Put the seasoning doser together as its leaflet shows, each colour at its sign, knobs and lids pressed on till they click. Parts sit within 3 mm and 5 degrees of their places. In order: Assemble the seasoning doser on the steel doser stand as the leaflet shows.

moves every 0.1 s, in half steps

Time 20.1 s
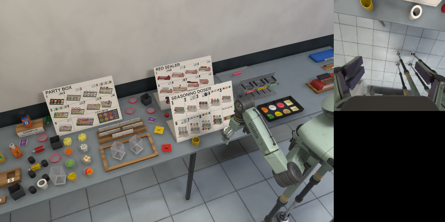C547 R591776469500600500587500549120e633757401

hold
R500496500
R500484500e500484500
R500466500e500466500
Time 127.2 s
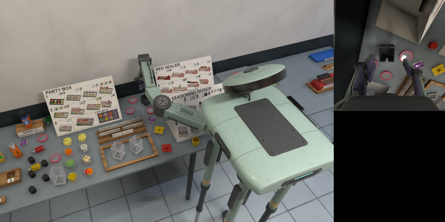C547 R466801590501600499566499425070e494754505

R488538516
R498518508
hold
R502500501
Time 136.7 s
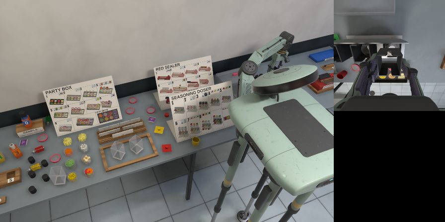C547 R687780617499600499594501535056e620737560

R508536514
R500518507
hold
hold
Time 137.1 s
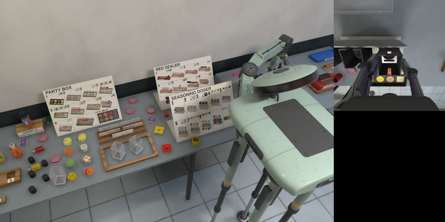C547 R688785619500600499594500535056e621740561

hold
hold
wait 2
R497508505502500501490
R495516509502500501490
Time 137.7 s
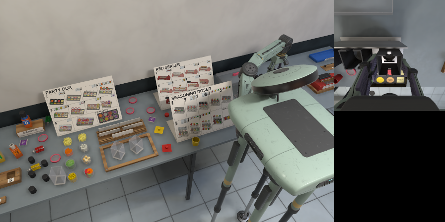C547 R688786619500600500594500535055e621740561

R496520507500500500490
R498518503
R498514499
R498510499
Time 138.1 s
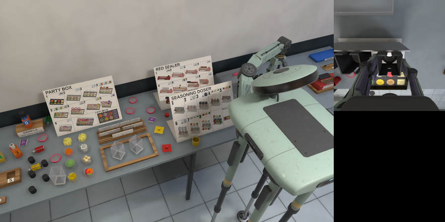C547 R687789620500600500594500535055e620742562

R500508500
R500508500
hold
R500502500
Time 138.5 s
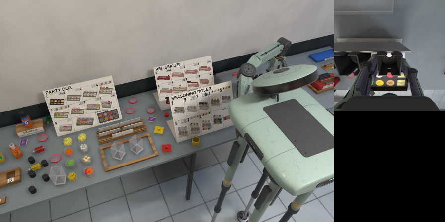C547 R687790620500600500594500535055e619743562

hold
hold
R500500500502500501511
hold
hold
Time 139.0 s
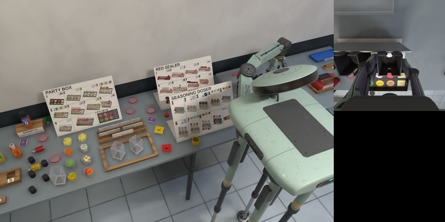C547 R687790620500600501594500535063e619743562

hold
R500500500
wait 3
R500480500e506484494
R500462500500500500492
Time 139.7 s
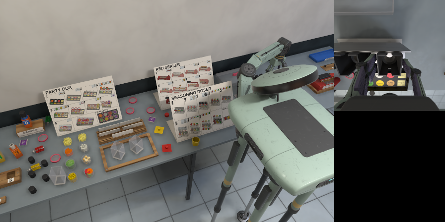C547 R687789620499600501594500535066e619742562

R498452499
R490460497
R465472488500504500500
R436482478498506499500
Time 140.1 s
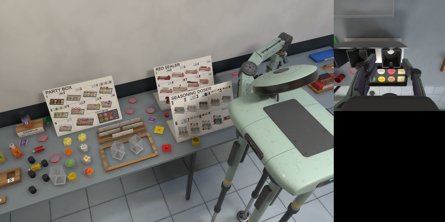C547 R684781619499600501594500534065e617738561

R411486469498506499500e390478496
R400490465497506501500e384474486
R396492463497508501500
R395494462497508501500
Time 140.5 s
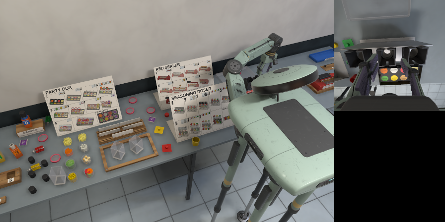C547 R664778611500600501596500529058e593733558

R396496463497508501500e395492469
R395498462497508501500e397492461
R393496461497508501500e400496456
R395498462497508501500e407500453
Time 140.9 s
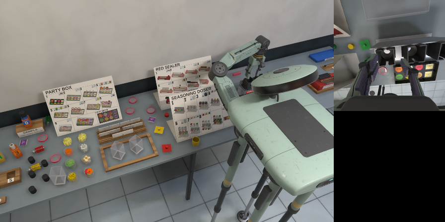C547 R643777603500600501597500524058e571732550

R401498466497508501500e416504454
R414498469497506501500e428506456
R436500478497504501500e450506467
R462500486e471502478
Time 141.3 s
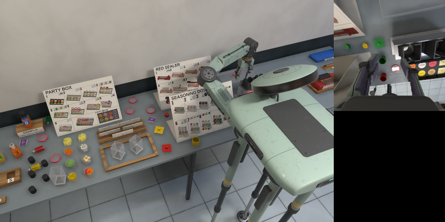C547 R625777596500600500598500519058e556733540

R481500493
hold
hold
R500500500500500500500
hold
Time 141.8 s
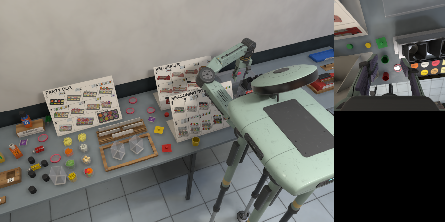C547 R623777595500600500598500519058e554733539

R500500500 B500502500
B500505500
B501508500
B501511500
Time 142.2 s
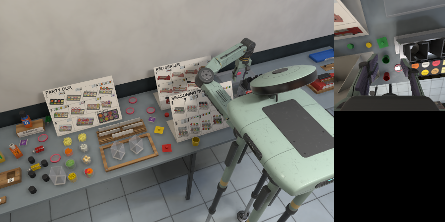C547 R621777595500600500598500519058e553733538

B501515500
B501518500
B502521500
B502523500
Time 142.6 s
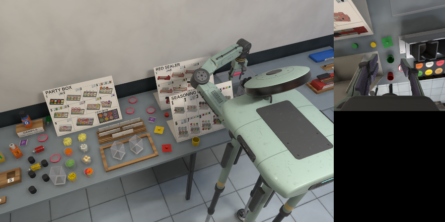C547 R614777593500600500598500519058e546733536

B502527500
B502529500
B502532500
B502534500
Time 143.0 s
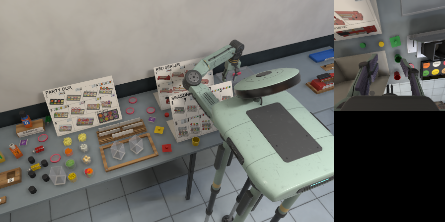C547 R602777589500600500598500519058e534733533

B502536500
B503538499
B503540499
B503542500
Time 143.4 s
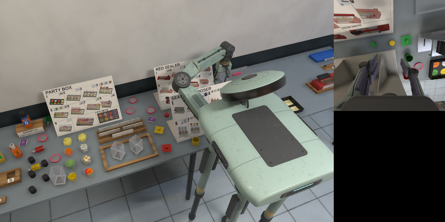C547 R587777585500600500598500519058e519733529

B503543500
B503544500
B503544500
B503545500
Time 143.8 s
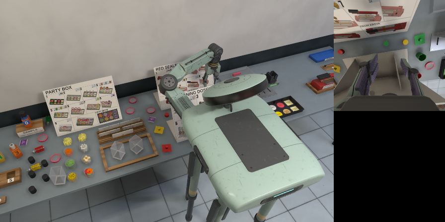C547 R569777580500600500598500519058e501733523

B503546500
B503547500
B503547500
B503546500
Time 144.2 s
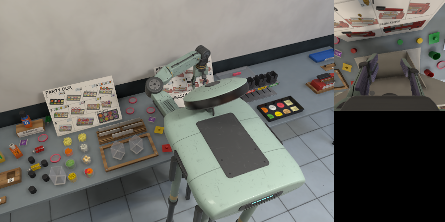C547 R550777574500600500598500519058e482733518

B503545500
B503544499
B503543499
B503543500
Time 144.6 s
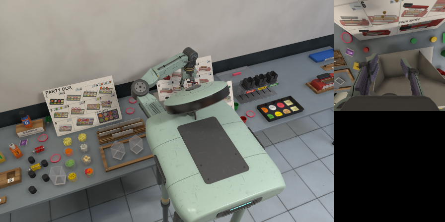C547 R532777569500600500598500519058e464733513

B503541500
B503540500
B503538500
B502536500
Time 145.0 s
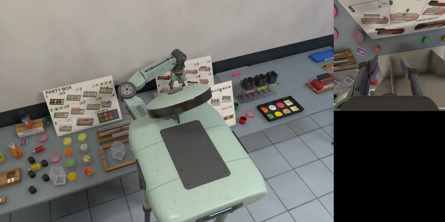C547 R516777564500600500598500519058e447733508

B502534500
B502532500
B502528500
B502526500
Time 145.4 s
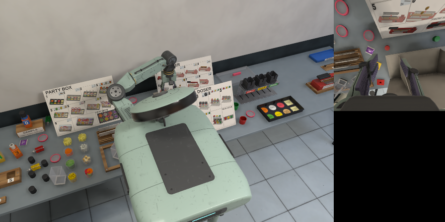C547 R503777561500600500598500519058e434733504

B502523500
B501520500
B501516500
B501514500
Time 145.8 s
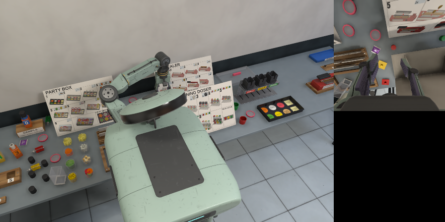C547 R494777558500600500598500519058e426733502

B501511500
B500507500
B500503500
hold
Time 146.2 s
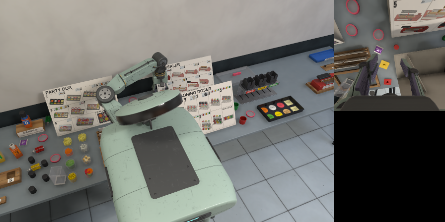C547 R491777557500600500598500519058e423733501

hold
hold
hold
R479502492500504500500
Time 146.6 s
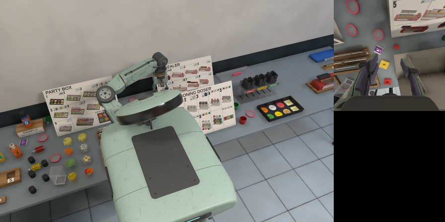C547 R491777557500600500598500518058e423733501

R454506484498508499500
R425512473496512500500
R407516465496516500500e435520445
R395516460496518500500e431522433
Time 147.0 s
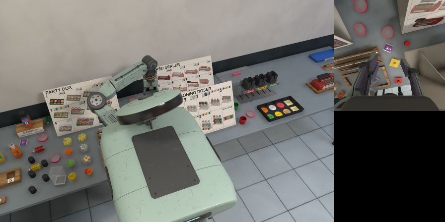C547 R474779551501600498600500509058e412736493

R394514459496518500500e436526431
R395514460495518501500e443530433
R394516462495518501500e449522430
R394516462495516501500e458498419
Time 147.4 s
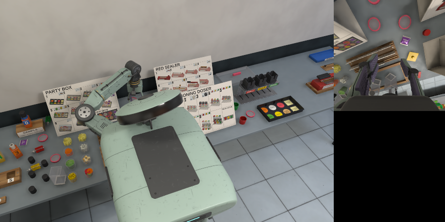C547 R452783542500600495600499495058e400742477

R397514461496516502500e465494418
R397514461496516502500e469504423
R394516462497514501500e477492418
R394516462497512501500e482492421
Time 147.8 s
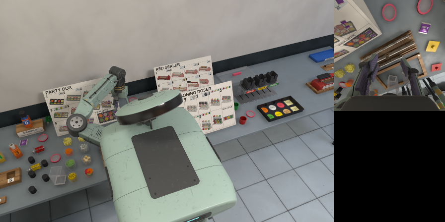C547 R430786533499600493599499485058e393741459

R393514461496512502500e482506429
R393514461496512502500e484516434
R394514462497512501500e494494433
R395514460497512501500e497490435
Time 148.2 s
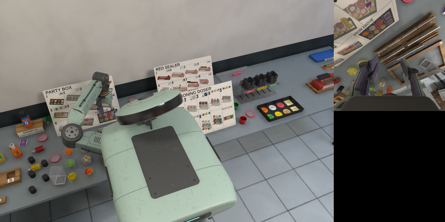C547 R408789524499600491597499476058e391742444

R394514462498510503500e496502444
R396516463499510502500e494516452
R393516461499512502500e495520455
R393514461499514502500e497516458
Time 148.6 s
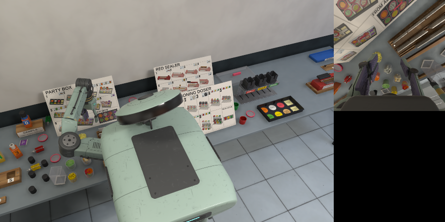C547 R386792516497600490595499468058e390744433

R398516464502516501500e506490464
R398516464502520501500e506490466
R395514460502522501500e501506471
R397514461502524501500e496520479
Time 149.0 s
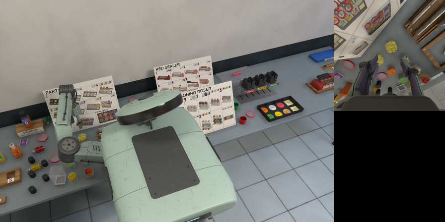C547 R364795507497600492589499454058e391745426

R393516461503526499500e496524484
R394518462503528499500e496524491
R398518464504530500500e496522495
R398516464505532499500e495520504
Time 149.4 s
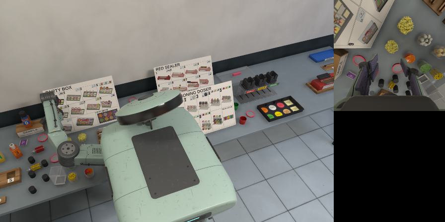C547 R342799498497600495577499436058e390750424

R396518463504532498500e495516516
R397520466503532499500
R399522467503534499500
R405526468504532498500
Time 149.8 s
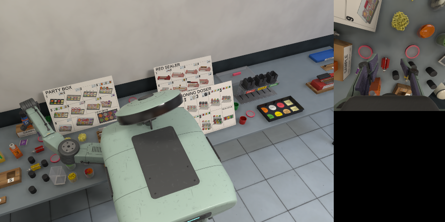C547 R320803490499600499560499420058e388754430

R414528472504528498500
R445526483502518501500
R470522491501510503500
R487512499
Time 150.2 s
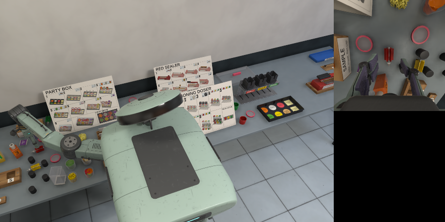C547 R310809485501600500550500413058e387758440

R496504502
hold
hold
hold
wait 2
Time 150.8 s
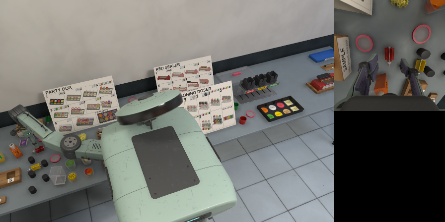C547 R310809486500600500550500413058e387758440

hold
R500516500500500500474
R500532500
R500544500e496514495
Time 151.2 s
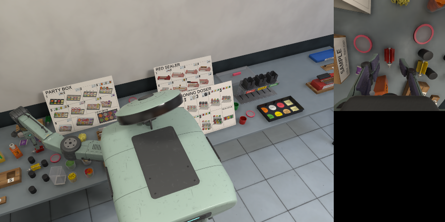C547 R310813486500600500550500413048e387760440

R499546502
R500536500
R500526500
R500512500
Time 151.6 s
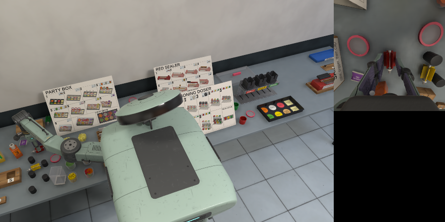C547 R310820486500600500550500413032e387763439

hold
hold
R500500500500500500484
hold
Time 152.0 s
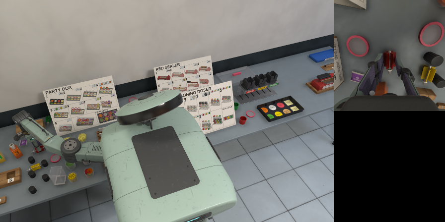C547 R310820486500600500550500413028e387764439

hold
hold
R501496498
R501480498
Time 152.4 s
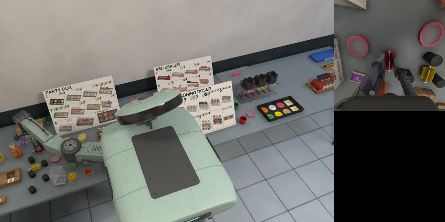C547 R310820486500600500550500413018e387763439

R500460500
R499448502
R502448501
R518460509498498499500
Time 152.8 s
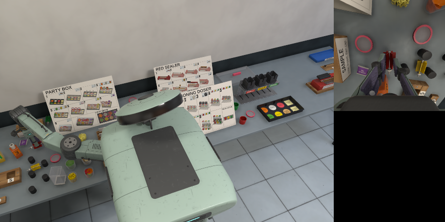C547 R310809486500600500550500414018e387759440

R538476518498496499500
R566482530500492500500e504482447
R587482538500488500500
R599480541501488498500
